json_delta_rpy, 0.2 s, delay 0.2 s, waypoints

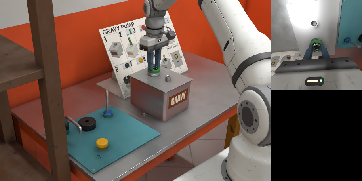R 691 -245 929, -1 0 -100, -9 100 0, 28. Base. Camera -231 582 1480, 69 -55 -47, -62 -78 1

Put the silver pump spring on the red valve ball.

{"arm": {"position": {"x": -0.1, "y": 0.1, "z": 0.2}, "grip": 0.34}, "base": {"forward": 0.3, "left": 0.0, "turn_left": 0.0}}
